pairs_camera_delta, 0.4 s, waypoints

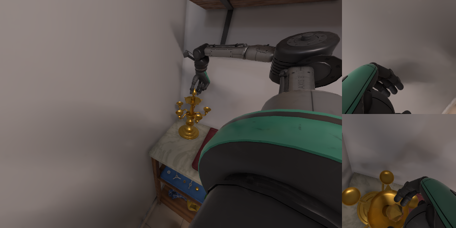R 139 -130 677, -32 86 40, 69 -7 72, 45, tips 15 17 124, 24 76 125, 6 77 125, -10 41 65, -22 39 59. L -355 543 290, -2 85 53, 68 40 -61, 39, tips 15 -20 124, 21 -74 125, 4 -74 126, -12 -75 122, -28 -76 109. Base. Head -46 34. Camera 603, 1 -82 -57

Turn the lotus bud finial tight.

R: position x=-2 y=-1 z=+2 rotation rx=+0.5 ry=-43.3 rz=-30.5 thumb thumb_x=+0 thumb_y=+0 thumb_z=+0 index index_x=+0 index_y=+0 index_z=+0 middle middle_x=+0 middle_y=+0 middle_z=+0 ring ring_x=+0 ring_y=-1 ring_z=+1 little little_x=+1 little_y=+0 little_z=-1 | L: position x=+0 y=+0 z=+0 thumb thumb_x=+0 thumb_y=+0 thumb_z=+0 index index_x=+0 index_y=+0 index_z=+0 middle middle_x=+0 middle_y=+0 middle_z=+0 ring ring_x=+0 ring_y=+0 ring_z=+0 little little_x=+0 little_y=+0 little_z=+0
